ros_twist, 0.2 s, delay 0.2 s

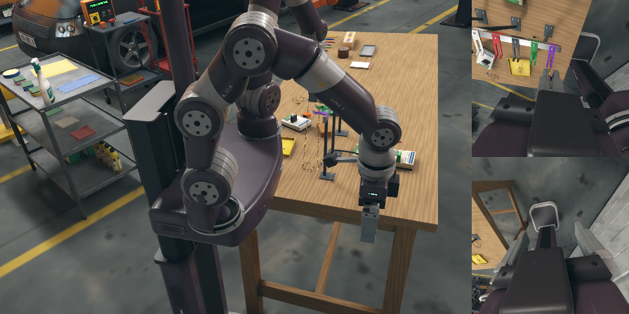R 388 -142 353, 0 0 -100, 0 -100 0, 94. L 180 425 339, 1 1 -100, -6 -100 -1, 7. Base. Camera 376 -827 978, -30 77 -56, 95 31 -9

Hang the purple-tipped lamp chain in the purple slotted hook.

right_twist: {linear: {x: 0.000, y: 0.000, z: 0.000}, angular: {x: 0.00, y: 0.00, z: 0.00}}
right_gripper: {position: 0.094}
left_twist: {linear: {x: 0.026, y: 0.005, z: -0.066}, angular: {x: 0.00, y: 0.00, z: 0.00}}
left_gripper: {position: 0.005}
cmd_vel: {linear: {x: 0.000, y: 0.000}, angular: {z: 0.00}}
